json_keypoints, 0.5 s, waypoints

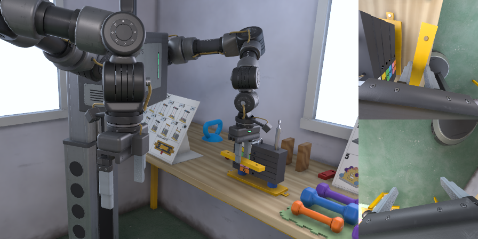R 354 -550 1015, 0 0 -100, 0 100 0, 110. L 482 47 889, 0 0 -100, -56 -83 0, 29. Base. Camera 657 -1067 1308, -34 91 -25, 93 36 3
{"right": {"points": [354.0, -550.2, 1134.9, 353.9, -615.2, 1014.9, 353.9, -485.2, 1015.0]}, "left": {"points": [482.0, 46.8, 1009.4, 468.4, 26.8, 889.3, 496.1, 67.8, 889.6]}, "base": [0.0, 0.0, 0.000]}

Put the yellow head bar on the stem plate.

{"right": {"points": [353.3, -550.1, 1135.1, 353.3, -615.1, 1015.1, 353.3, -485.1, 1015.1]}, "left": {"points": [512.3, 112.4, 1184.5, 507.5, 104.3, 1064.4, 517.2, 121.8, 1064.5]}}
